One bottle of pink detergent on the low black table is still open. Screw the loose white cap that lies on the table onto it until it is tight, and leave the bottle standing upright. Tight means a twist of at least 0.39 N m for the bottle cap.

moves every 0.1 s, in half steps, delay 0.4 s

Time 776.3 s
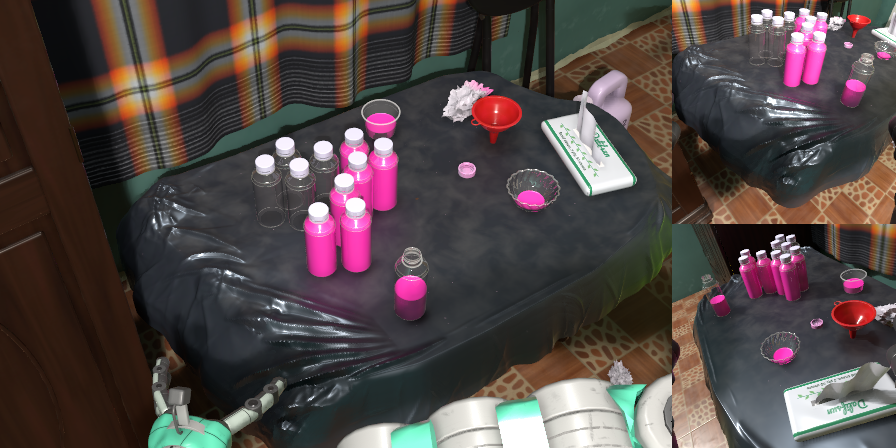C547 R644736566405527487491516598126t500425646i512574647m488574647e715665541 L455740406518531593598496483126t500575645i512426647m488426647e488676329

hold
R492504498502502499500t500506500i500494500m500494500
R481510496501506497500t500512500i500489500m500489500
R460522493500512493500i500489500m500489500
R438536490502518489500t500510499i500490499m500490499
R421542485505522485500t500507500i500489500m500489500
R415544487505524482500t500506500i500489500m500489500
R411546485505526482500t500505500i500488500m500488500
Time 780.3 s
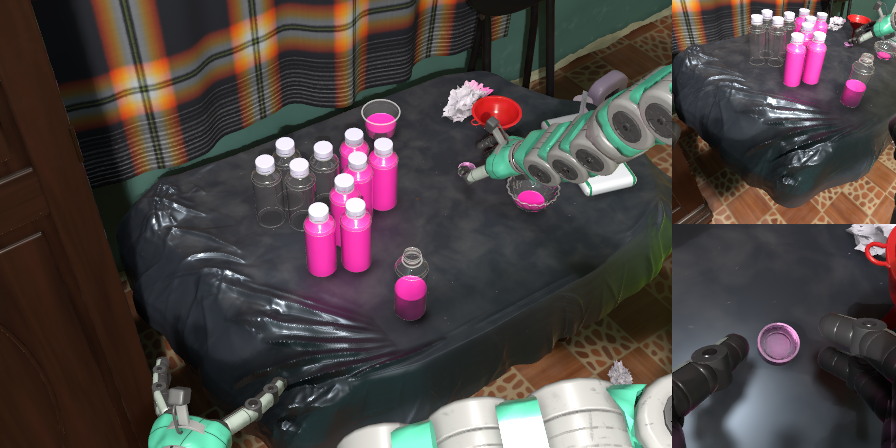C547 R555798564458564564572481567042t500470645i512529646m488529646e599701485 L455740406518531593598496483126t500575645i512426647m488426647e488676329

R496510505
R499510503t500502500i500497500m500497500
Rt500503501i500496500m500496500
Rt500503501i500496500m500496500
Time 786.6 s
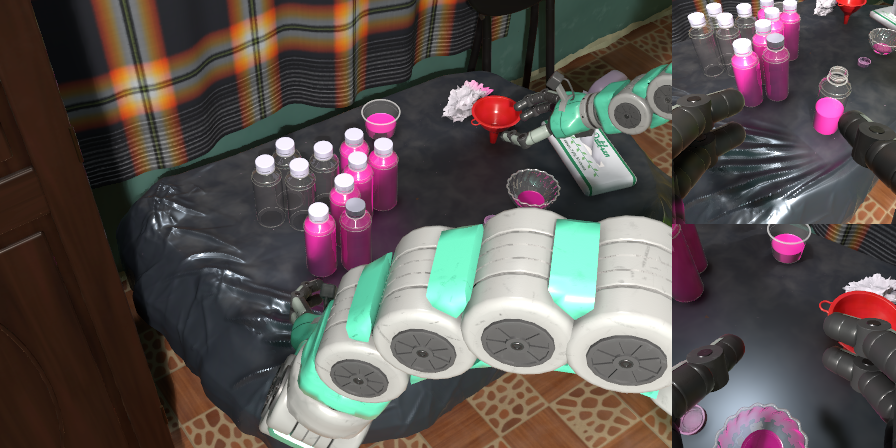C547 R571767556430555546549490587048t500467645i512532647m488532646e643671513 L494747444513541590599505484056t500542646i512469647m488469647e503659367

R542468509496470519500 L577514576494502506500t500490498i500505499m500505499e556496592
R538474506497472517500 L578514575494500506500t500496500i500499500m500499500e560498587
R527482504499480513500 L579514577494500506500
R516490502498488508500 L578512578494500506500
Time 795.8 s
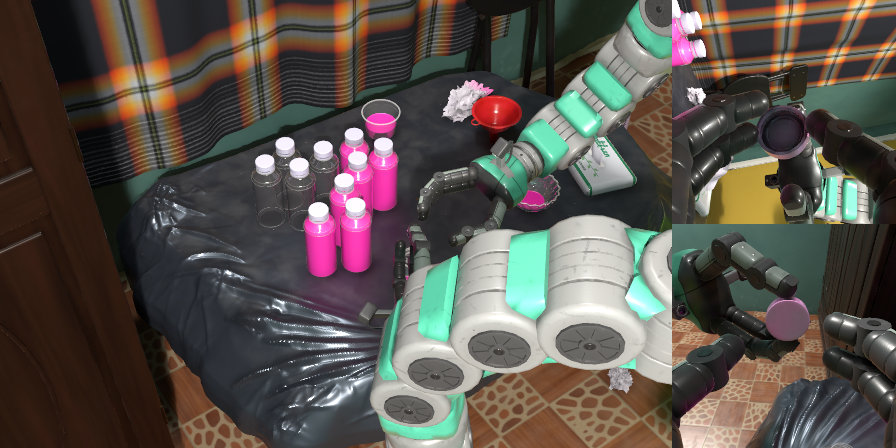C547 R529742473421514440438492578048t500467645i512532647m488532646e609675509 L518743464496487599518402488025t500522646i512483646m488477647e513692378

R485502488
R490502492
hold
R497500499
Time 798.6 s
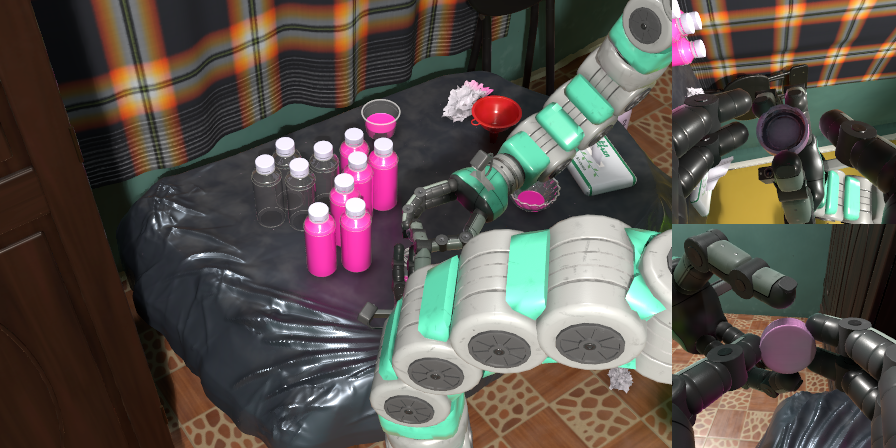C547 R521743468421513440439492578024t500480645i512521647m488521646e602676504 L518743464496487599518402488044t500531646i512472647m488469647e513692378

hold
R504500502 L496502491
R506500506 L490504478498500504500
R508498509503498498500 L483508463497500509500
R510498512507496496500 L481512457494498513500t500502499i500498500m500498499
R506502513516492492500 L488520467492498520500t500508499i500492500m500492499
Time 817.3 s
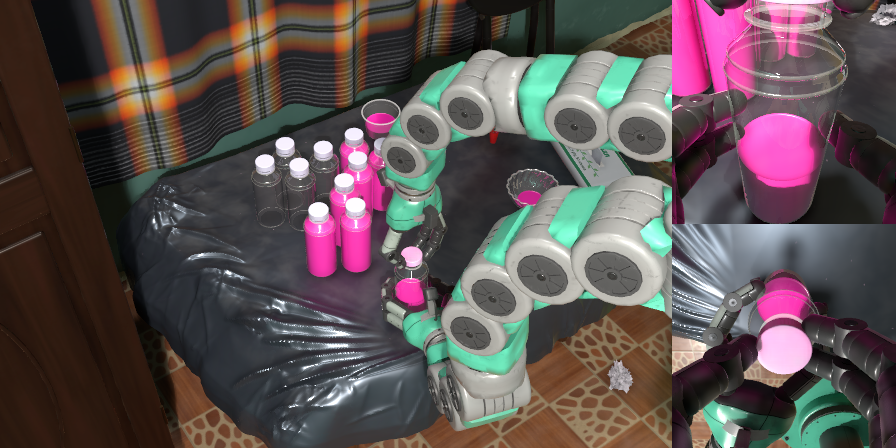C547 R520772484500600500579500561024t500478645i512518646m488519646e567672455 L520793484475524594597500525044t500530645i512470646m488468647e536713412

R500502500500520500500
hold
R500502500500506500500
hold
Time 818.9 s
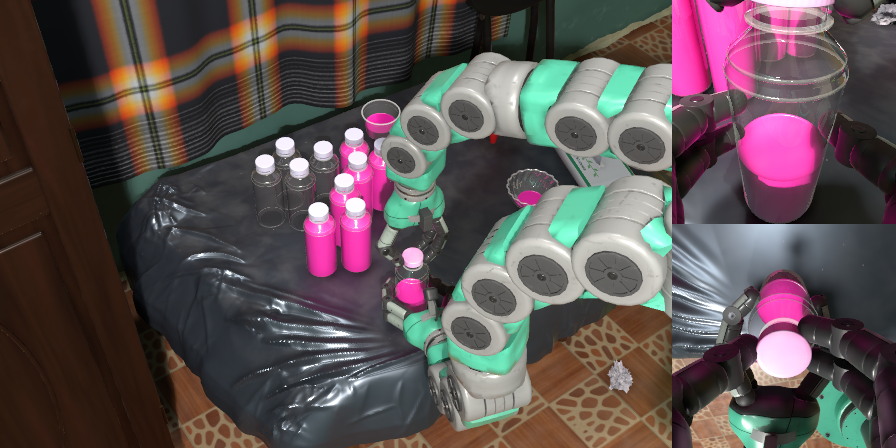C547 R520773484501600500592500540023t500477645i512516645m488519646e568674454 L521793484475524594597500526044t500530645i512470646m488468647e536713412

Rt500499500i500502500m500501500 Lt500501500i500498500m500498500
Rt500499500i500503500m500502500 Lt500501500i500498500m500498500
Rt500498500i500503500m500502500 Lt500502500i500497500m500497500
Rt500490500i500513500m500510499 Lt500510500i500492500m500492500
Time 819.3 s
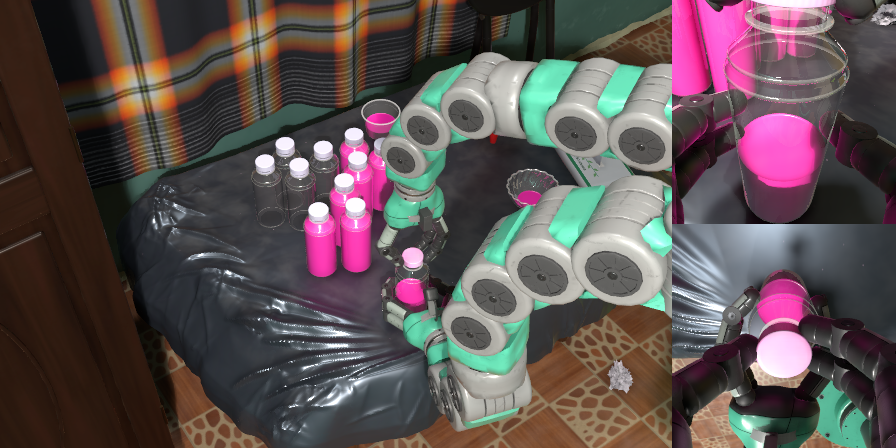C547 R520772484501600500592500540025t500477645i512517646m488520647e567674454 L520793484475524594597500526046t500531645i512470646m488468647e536713412

Rt500486500i500518500m500515499 Lt500512500i500489500m500490500
Rt500490501i500515501m500512500 Lm500493500
Rt500496500i500508500
hold
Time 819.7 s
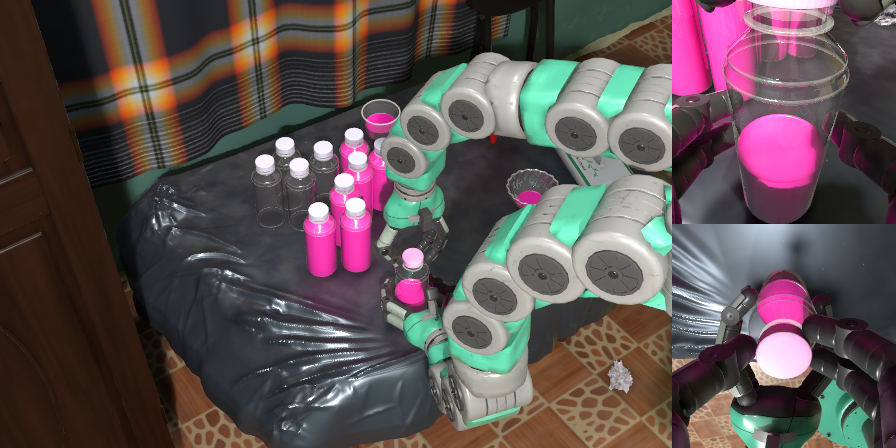C547 R520773484500600500592500540030t500474645i512519646m488523647e568674454 L521793484475524594597500526050t500533645i512467647m488465647e537713413

Ri500501500
R500496500 L501500494t500504500i500495500m500495500
R500488500 L504498488
R502476499 L507492474
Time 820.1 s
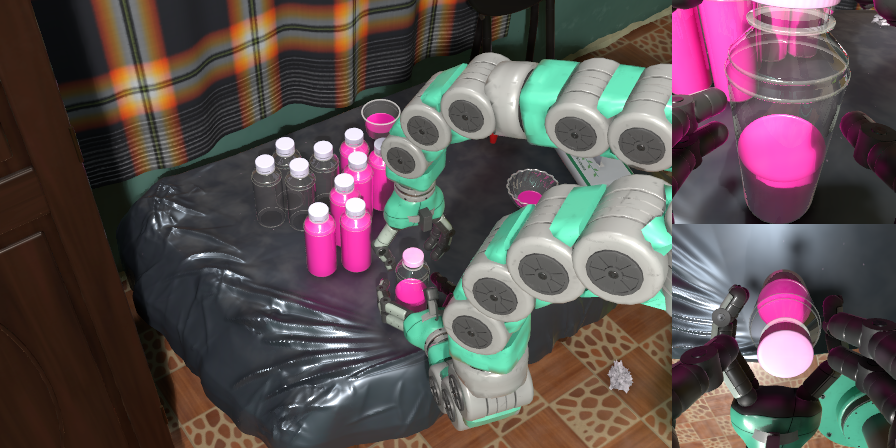C547 R520773484500600500592500540056t500463646i512535646m488536646e568674454 L521793484475524594596500526070t500544645i512457647m488457647e537713413

R504462499t500499500 L510488460
R514448503t500494500i500505500m500505500 L511482447
R528436506t500488500i500511500m500511500 L514474438e464486435
R543432507t500484500i500516500m500516500 L520464432e459478424
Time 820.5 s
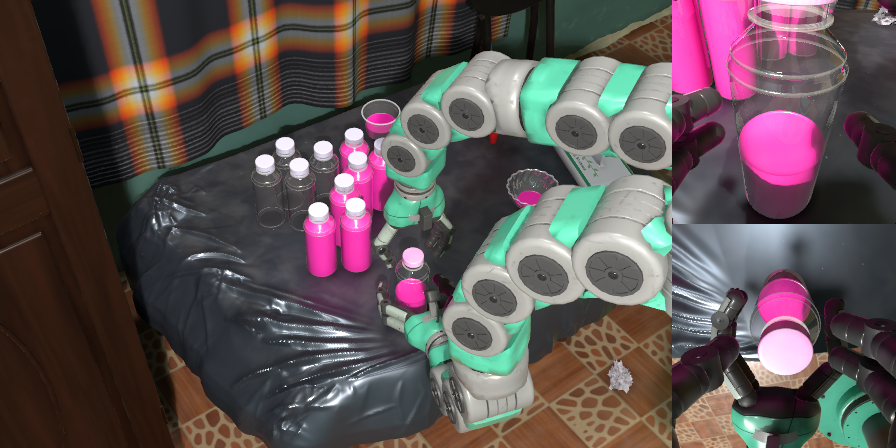C547 R520771484500600500592500539056t500464645i512536646m488536647e568673454 L521793483474525593596500526077t500547645i512454647m488454647e537712412

R554430510t500482500i500518500m500518500 L519454427
R549442509t500480500i500519500m500519500 L516458434
R533458507t500481500i500519500m500519500 L510468453
R520478506t500485500i500514500m500514500e516482499 L507480474
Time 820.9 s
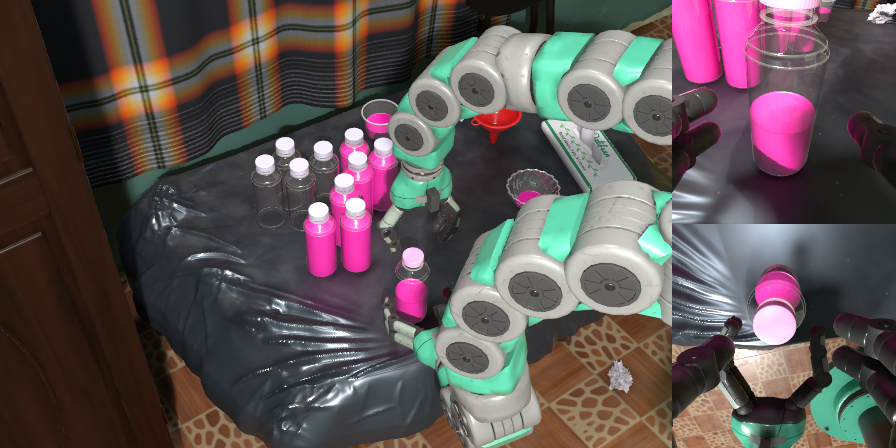C547 R523761485500600500592500540064t500459645i512540646m488540647e570662454 L524789471474525593596500527079t500549645i512452647m488452647e532709401

R510492501t500492501i500510500m500510500
Ri500506500m500506500 L499498498
Rt500496500
Rt500498500
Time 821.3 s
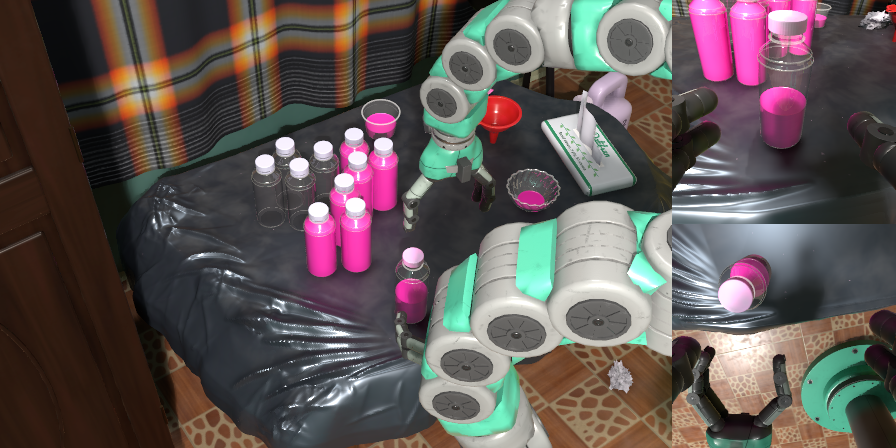C547 R533749486499600500592501540110t500435646i512562647m488562647e579647456 L528781458473525593596500527079t500549645i512452647m488452647e525704384

Rt500498499
L500500500
hold
hold
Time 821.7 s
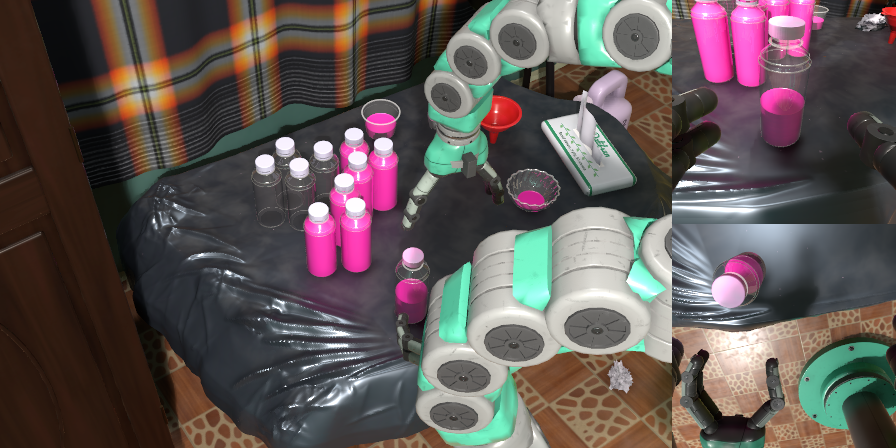C547 R534748486500600500592500539126t500427646i512574647m488574647e580647456 L528779457474525593596500527079t500549645i512452647m488452647e524704382

hold
hold
hold
hold
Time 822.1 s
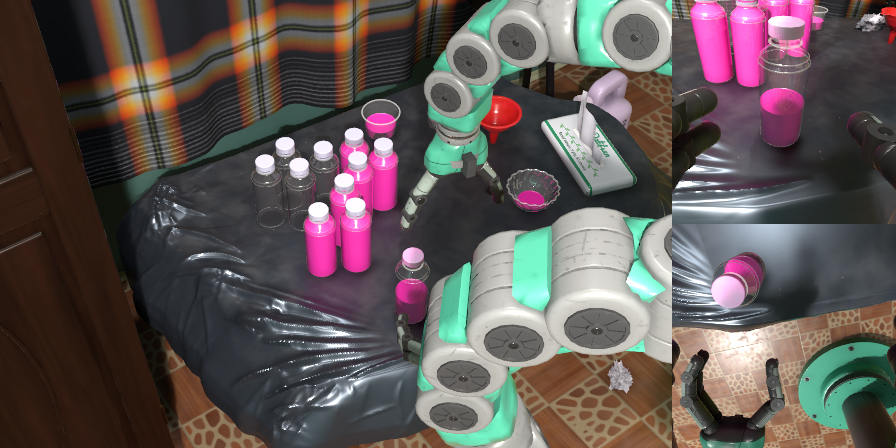C547 R534748486501600500592500539126t500425645i512574647m488574647e580647456 L528779457475524594596500526079t500549645i512452647m488452647e524704382

hold
hold
hold
hold
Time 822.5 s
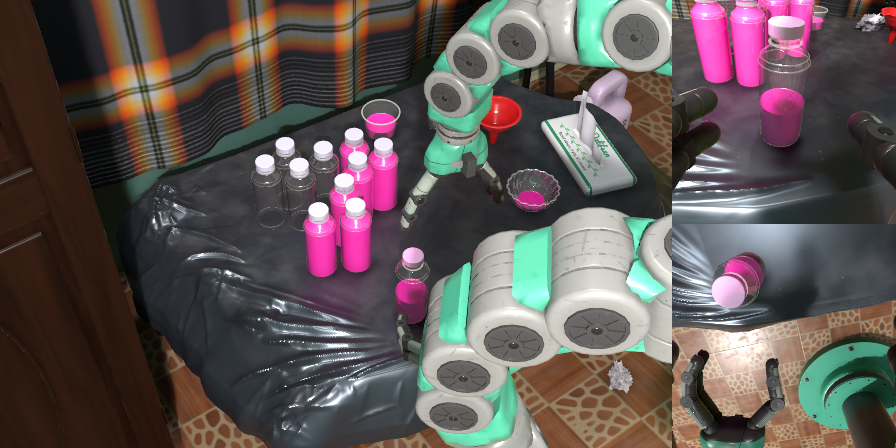C547 R534748486500600500592500539126t500425645i512574647m488574647e580647456 L528779457475524594596500526079t500549645i512452647m488452647e524704382

done
